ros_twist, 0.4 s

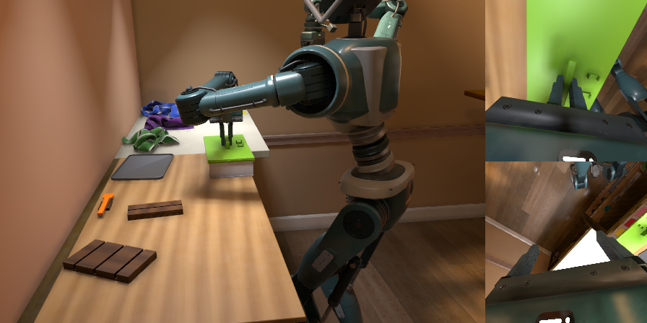R 296 -293 1160, 0 0 -100, 0 100 0, 110. L 435 76 931, 0 0 -100, -74 -67 0, 13. Base. Camera -413 1197 1332, 54 -78 -32, -82 -57 -2

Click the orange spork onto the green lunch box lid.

right_twist: {linear: {x: 0.000, y: 0.000, z: 0.000}, angular: {x: 0.00, y: 0.00, z: 0.00}}
right_gripper: {position: 0.110}
left_twist: {linear: {x: 0.001, y: 0.000, z: 0.008}, angular: {x: 0.00, y: 0.00, z: 0.00}}
left_gripper: {position: 0.028}
cmd_vel: {linear: {x: 0.000, y: 0.000}, angular: {z: 0.000}}
